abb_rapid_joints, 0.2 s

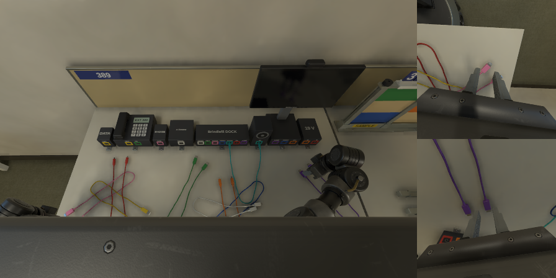R joints 11 -5 53 90 -41 -92 -46, 409 -431 51, 14 10 -98, -57 82 0, 28. L joints -2 -6 67 108 -5 -101 -73, 195 529 77, 0 0 -100, 17 98 0, 30. Torso joints 900. Base. Head 0 60. Camera 117 -1 829, 50 0 -87, 0 -100 0
T_ROB_R: MoveAbsJ [10.6,-4.9,53.0,89.5,-40.6,-92.2,-46.2], vmax, fine, tool0;
T_ROB_R: g_MoveTo 28.3;
T_ROB_L: MoveAbsJ [-1.9,-6.3,67.0,107.5,-4.7,-101.1,-72.7], vmax, fine, tool0;
T_ROB_L: g_MoveTo 29.5;
Set_torso [900.2];
Set_base [0.0,0.0,0.0];
Set_head [0.0,60.0];

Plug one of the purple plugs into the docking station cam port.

T_ROB_R: MoveAbsJ [10.5,-4.7,52.6,89.4,-40.4,-92.0,-45.9], vmax, fine, tool0;
T_ROB_L: MoveAbsJ [-1.9,-6.3,66.9,107.6,-4.7,-101.1,-72.5], vmax, fine, tool0;
Set_base [-0.1,0.0,0.0];
Set_head [0.0,59.8];
